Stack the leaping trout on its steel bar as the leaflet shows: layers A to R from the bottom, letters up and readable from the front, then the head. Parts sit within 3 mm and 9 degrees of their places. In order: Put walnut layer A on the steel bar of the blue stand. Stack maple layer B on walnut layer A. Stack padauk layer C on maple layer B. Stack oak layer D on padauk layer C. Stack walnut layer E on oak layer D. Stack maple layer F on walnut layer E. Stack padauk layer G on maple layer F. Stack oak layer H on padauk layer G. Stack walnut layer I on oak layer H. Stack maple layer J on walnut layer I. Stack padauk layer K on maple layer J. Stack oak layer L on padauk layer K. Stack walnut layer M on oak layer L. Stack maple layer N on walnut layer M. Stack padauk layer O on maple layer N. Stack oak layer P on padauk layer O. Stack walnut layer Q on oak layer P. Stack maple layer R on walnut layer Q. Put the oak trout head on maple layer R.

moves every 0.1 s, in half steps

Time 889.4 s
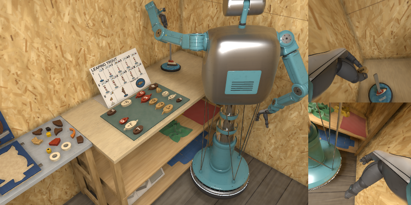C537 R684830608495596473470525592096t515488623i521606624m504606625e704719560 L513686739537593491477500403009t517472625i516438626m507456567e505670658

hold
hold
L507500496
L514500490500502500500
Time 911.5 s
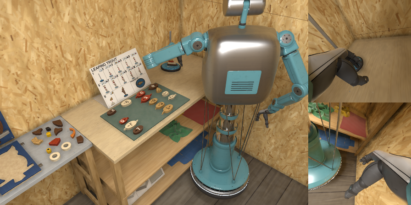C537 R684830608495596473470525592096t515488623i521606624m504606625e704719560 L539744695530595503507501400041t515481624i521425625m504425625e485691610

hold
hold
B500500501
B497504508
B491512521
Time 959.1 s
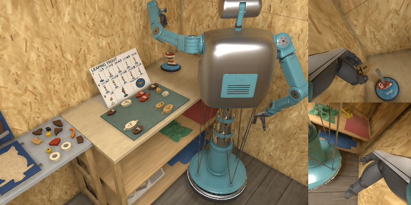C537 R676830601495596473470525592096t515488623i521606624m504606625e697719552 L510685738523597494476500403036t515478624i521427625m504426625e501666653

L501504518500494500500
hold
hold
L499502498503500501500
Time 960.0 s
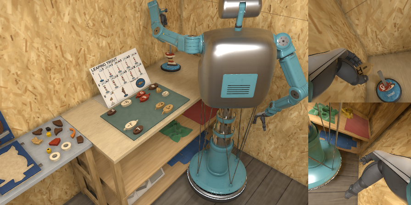C537 R676830601495596473470525592096t515488623i521606624m504606625e697719552 L510685740522597495478500402036t515478624i521427625m504426625e502666653

L519502480499500504500
L524504476499500504500
L523506478
L519506481
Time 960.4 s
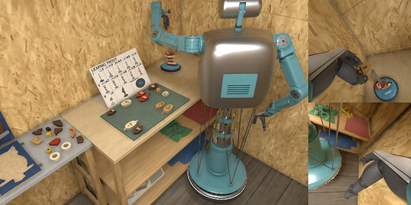C537 R676830601495596473470525592096t515488623i521606624m504606625e697719552 L515686735520598496478500402036t515478624i521427625m504426625e498671650

L512506486
L508510491
L503512497
L500512500
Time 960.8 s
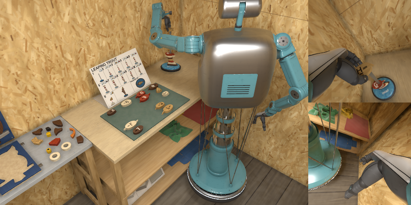C537 R676830601495596473470525592096t515488623i521606624m504606625e697719552 L517688733520598495478500402036t515478624i521427625m504426625e497673648

L500512500
L500512500
L500508500
hold
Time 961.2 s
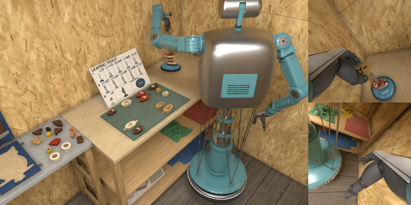C537 R676830601495596473470525592096t515488623i521606624m504606625e697719552 L517690733520598495478500402036t515478624i521427625m504426625e496674648

hold
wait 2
L500506500
L500516500
L500528500
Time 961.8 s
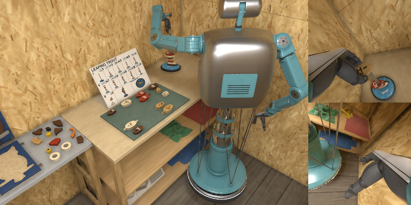C537 R676830601495596473470525592096t515488623i521606624m504606625e697719552 L517691733520598495478500402036t515478624i521427625m504426625e496675647

L498538501501500497500
L498548501499500496500
L498556501499498496500
L501568502e495526485
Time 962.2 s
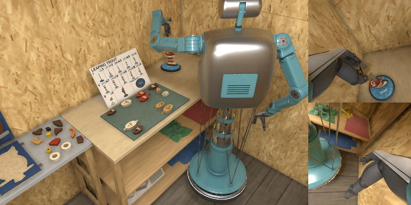C537 R676830601495596473470525592096t515488623i521606624m504606625e697719552 L517700733522597495478500402036t516478624i521427625m504426625e496680645

L500578500499500498500
L500586500
L500590500
L500590500
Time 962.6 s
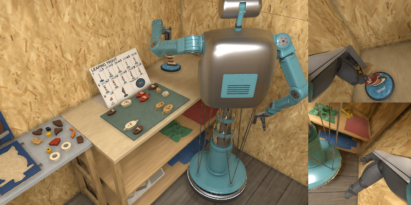C537 R676830601495596473470525592096t515488623i521606624m504606625e697719552 L517717733523597495478500402036t516478624i521427625m504426625e496687643

L500584500
L500568500
L500550500t499494499
L500532500
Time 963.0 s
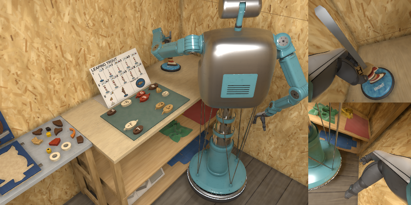C537 R676830601495596473470525592096t515488623i521606624m504606625e697719552 L517735733523597494478500402036t515478624i521427625m504426625e499692641

L500516500
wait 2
Lt500495500i500504500
Lt500498500i500501500m500501500
Lt500501500i500499500m500499500
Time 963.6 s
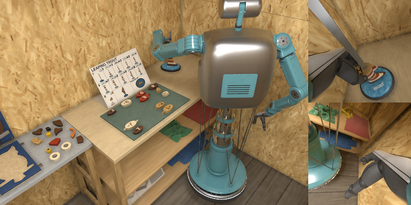C537 R676830601495596473470525592096t515488623i521606624m504606625e697719552 L517737733523597495478500402037t515478625i521426626m504426625e499693641

L498498501i500499500m500498500
L492494502t500502500i500498500m500498500
L484486503t500502500i500497500m500497500
L472474504t500507500i500494500m500494500
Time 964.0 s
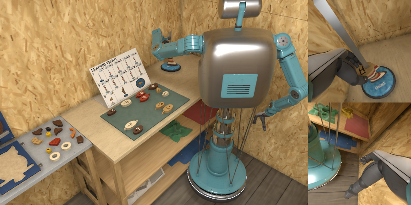C537 R676830601495596473470525592096t515488623i521606624m504606625e697719552 L514735734523597495478500402042t515481625i521423626m504423625e499692642

L461464508502502499500t500507500i500494500
L456462501502506499500i500497500
L460468487500516500500
L472488458498534501500
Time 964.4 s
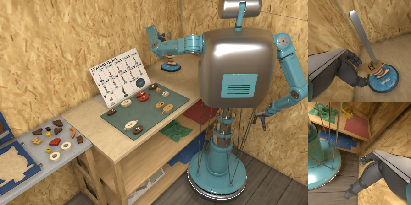C537 R676830601495596473470525592096t515488623i521606624m504606625e697719552 L506728732522597493470500405053t514487625i521419626m504419625e497687643

L485508431500552500500t501501500
L496522411500566500500
L502528399500574500500
L505532394498576501500
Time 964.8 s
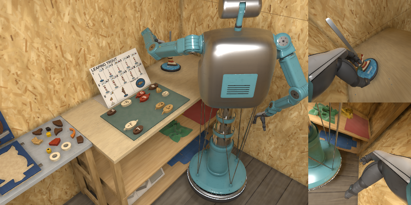C537 R676830601495596473470525592096t515488623i521606624m504606625e697719552 L504732713516597484429500430053t515487625i521419626m504419625e493689638

L505532394497576499500
L504530398497574499500
L505528406497568499500e485504471
L503522428498550501500
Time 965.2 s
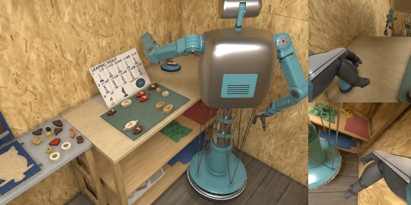C537 R676830601495596473470525592096t515488623i521606624m504606625e697719552 L505738694507597479405500469054t515488625i521419626m504419625e489691631

L502514453498532501500
L503508476497518499500
hold
hold
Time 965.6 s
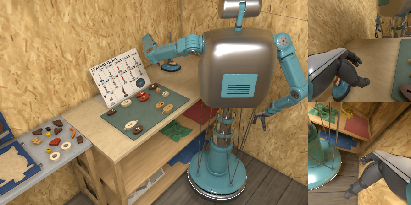C537 R676830601495596473470525592096t515488623i521606624m504606625e697719552 L505740688504597477401500484054t515488625i521419626m504419625e488691629

hold
B499501501
B497504508
B493510521
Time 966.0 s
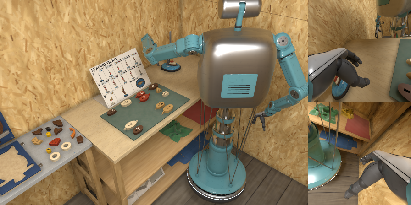C537 R675830601495596472468525592096t515488623i521606624m504606625e696719553 L502740685504597477402500482054t515488625i521419626m504419625e487691628

B488516536
B483522549
B479527559
B476530566
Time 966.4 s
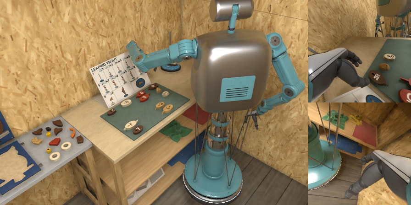C537 R660830604500596472454525585096t515488623i521606624m504606625e690719559 L476740660508597478406500467054t515488625i521419626m504419625e472691604

B474531570
B474530570
B476529567
B479526560
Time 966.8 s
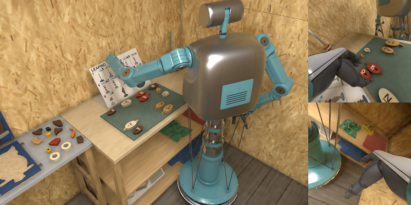C537 R640829604506596473437525574096t515488623i521606624m504606625e678719567 L448740619513597480415500447054t515488625i521419626m504419625e456691563

B483522550
B487517538
B492511524
B497504510
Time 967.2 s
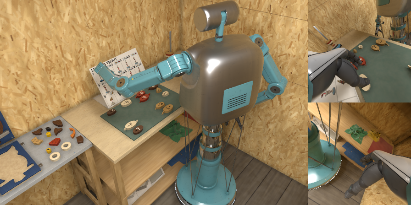C537 R630829603509596474430525567096t515488623i521606624m504606625e671719570 L438740598515597482421501439054t515488625i521419626m504419625e451691539

hold
hold
hold
hold
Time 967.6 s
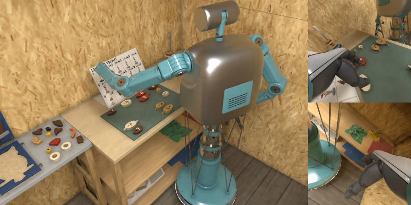C537 R630830603509596474430525567096t515488623i521606624m504606625e671719570 L438740599515597482421500439054t515488625i521419626m504419625e451691539

L507504487500510500500
L516510472500522500500
L532518446500540500500
L542524424500558500500
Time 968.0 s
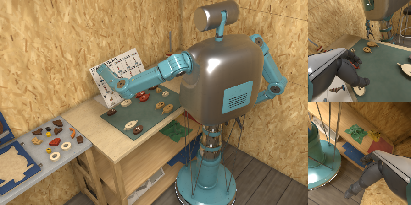C537 R630830603509596474430525567096t515488623i521606624m504606625e671719570 L443743590510597479409500458054t515488625i521419626m504419625e451692535

L550528411500568500500
L554530404500572500500
L555530401499576498500e494472441
L555532401499576498500e492464446
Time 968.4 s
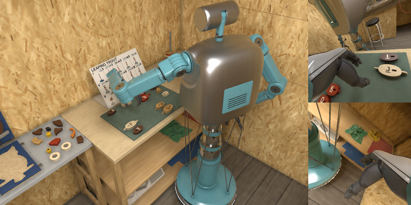C537 R630830603509596474430525567096t515488623i521606624m504606625e671719570 L453749570497597478401499510054t515488625i521419626m504419625e451690523

L553530406499570498500
L551528413497564499500
L545530421497558499500
L539532429499550498500
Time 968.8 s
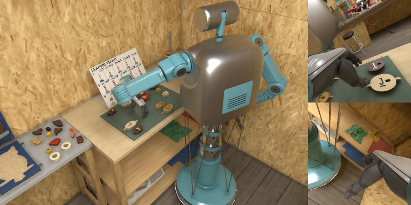C537 R630830603509596474430525567096t515488623i521606624m504606625e671719570 L462755554488597480413500550054t515488625i521419626m504419625e450684514

L529526445500536500500
L520518462500524500500
L509510482499512498500
hold
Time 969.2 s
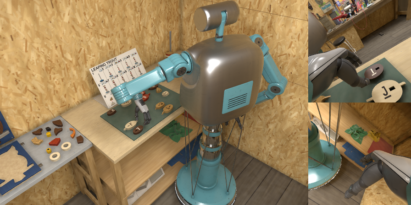C537 R630830603509596474430525567096t515488623i521606624m504606625e671719570 L466759545485597483425500566054t515488625i521419626m504419625e450682511

L500500500
hold
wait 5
L501500504
hold
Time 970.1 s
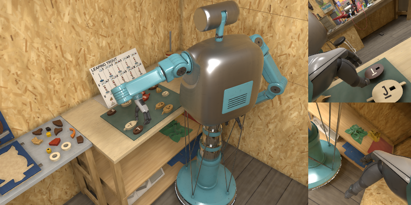C537 R630830603509596474430525567096t515488623i521606624m504606625e671719570 L467759546485597483425500566054t515488625i521419626m504419625e451682511

hold
hold
L496504495
L493508492
L486516483501502502500
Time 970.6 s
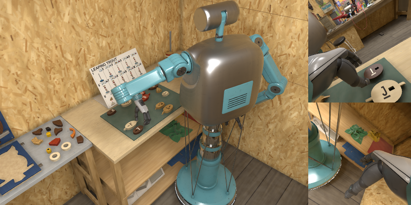C537 R630830603509596474430525567096t515488623i521606624m504606625e671719570 L466760545485597482425500566054t515488625i521419626m504419625e451682511

L483524478
L482526476
L485526479
L490524486500502500500
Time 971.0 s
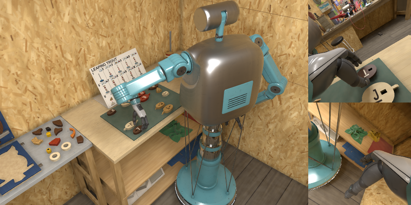C537 R630830603509596474430525567096t515488623i521606624m504606625e671719570 L462765540484597483425500566054t515488625i521419626m504419625e451681509

L493522492
L496516495
L497510499
L495504504
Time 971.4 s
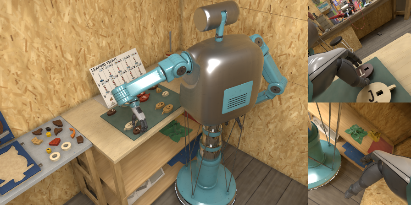C537 R630830603509596474430525567096t515488623i521606624m504606625e671719570 L461769539484597483426500567054t515488625i521419626m504419625e451683510

L495502504
L498504501
L503506497
L503510497
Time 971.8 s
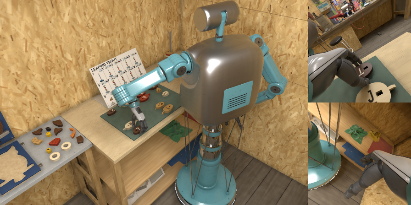C537 R630830603509596474430525567096t515488623i521606624m504606625e671719570 L461770539484597483426500567054t515488625i521419626m504419625e451684510

L502510499
L500508500
hold
hold
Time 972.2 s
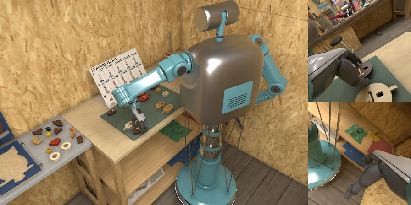C537 R630830603509596474430525567096t515488623i521606624m504606625e671719570 L461770539485597482426501567053t515488625i521419626m505420624e452685510

L498502501t500495500i500505500m499503502
L498500501m499503501
Lt500495500i500505500m500504501
L499502503t500496500i500506500m500505500
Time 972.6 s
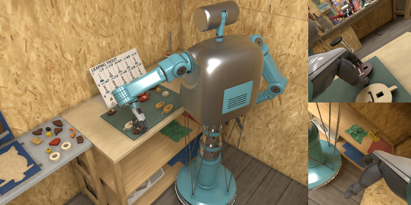C537 R630830603509596474430525567096t515488623i521606624m504606625e671719570 L461770539485597482426500567045t515483625i521424626m504421625e452684510

Lt500496500i500506500m500505500
Lt500501500i500501500m500505500
Lm500505500
Lm500505500
